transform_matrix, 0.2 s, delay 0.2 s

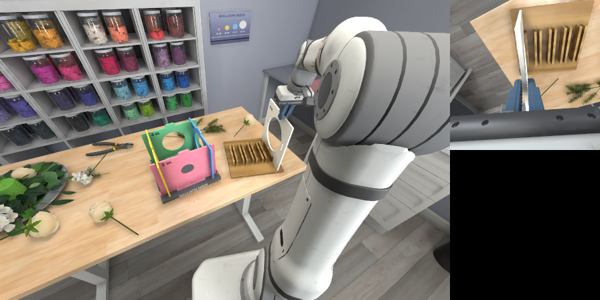R 520 -170 234, 24 3 -97, 1 100 3, 9. Camera 5 137 580, 72 -12 -69, -16 -99 0
matrix: -0.970 0.013 0.243 0.520 0.020 0.999 0.026 -0.170 -0.242 0.031 -0.970 0.234; gripper: 0.009

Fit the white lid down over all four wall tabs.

matrix: -0.970 0.014 0.243 0.520 0.020 0.999 0.026 -0.170 -0.243 0.030 -0.970 0.244; gripper: 0.000
